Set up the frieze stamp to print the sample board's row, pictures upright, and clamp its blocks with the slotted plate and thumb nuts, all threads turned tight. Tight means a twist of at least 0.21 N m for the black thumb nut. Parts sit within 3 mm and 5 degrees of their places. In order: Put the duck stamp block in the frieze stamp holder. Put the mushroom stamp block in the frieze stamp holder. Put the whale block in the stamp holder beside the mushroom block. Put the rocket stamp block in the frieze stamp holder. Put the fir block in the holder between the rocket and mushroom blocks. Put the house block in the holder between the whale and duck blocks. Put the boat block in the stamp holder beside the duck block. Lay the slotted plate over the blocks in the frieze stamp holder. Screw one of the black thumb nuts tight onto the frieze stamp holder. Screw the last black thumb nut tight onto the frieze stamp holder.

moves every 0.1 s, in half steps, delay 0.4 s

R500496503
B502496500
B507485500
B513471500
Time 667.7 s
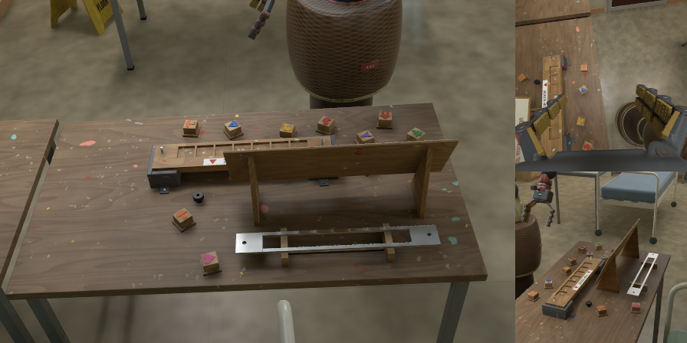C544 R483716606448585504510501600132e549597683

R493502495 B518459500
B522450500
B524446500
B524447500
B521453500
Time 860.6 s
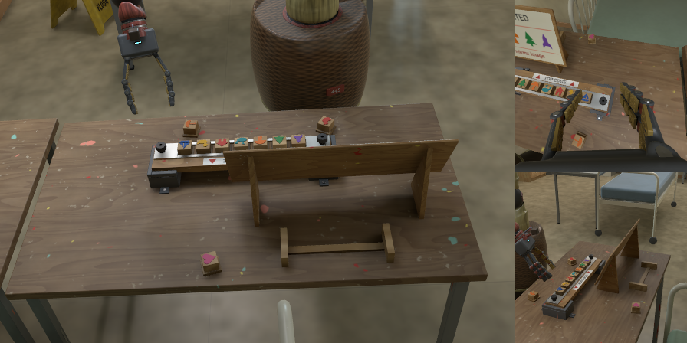C544 R418737553516579441403500474080e478620641

done
